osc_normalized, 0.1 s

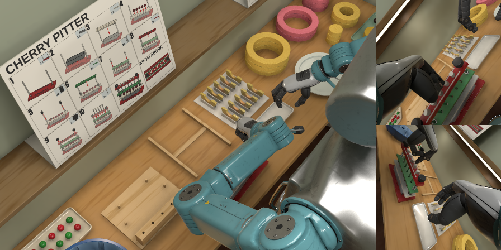R 324 -308 202, 6 5 -100, 78 62 7, 37, tips 15 21 124, 24 73 125, 7 73 125. L 334 -115 189, 0 0 -100, -96 28 0, 0, tips 21 -44 81, 18 -46 124, 6 -44 75. Base. Camera -44 588 1383, 38 -44 -82, -76 -65 0

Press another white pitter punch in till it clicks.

[0.000, 0.000, 0.000, 0.000, 0.000, 0.000, 0.23, 0.000, 0.000, 0.000, 0.000, 0.000, 0.000, 0.000, 0.000, 0.000, 0.002, -0.005, -0.024, 0.000, 0.000, 0.000, 1.00, 0.000, 0.000, 0.000, 0.000, 0.000, 0.000, 0.000, 0.000, 0.000, 0.000, 0.000, 0.000]
